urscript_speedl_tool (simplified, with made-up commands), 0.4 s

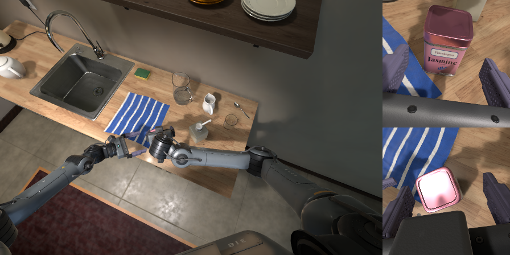R -149 683 247, -21 79 58, 97 9 23, 94. L -265 762 214, 82 41 39, 43 0 -90, 94. Base. Camera 882, 0 93 36, 100 0 0

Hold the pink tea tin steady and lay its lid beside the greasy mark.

right: speedl(in_tool([-0.106, -0.041, -0.023, 0.13, -0.01, -0.49]), a=5)
right: rq_move(0)
left: speedl(in_tool([0.000, 0.000, 0.000, 0.00, 0.00, 0.00]), a=5)
left: rq_move(0)
set_base([0.000, 0.000, 0.000])
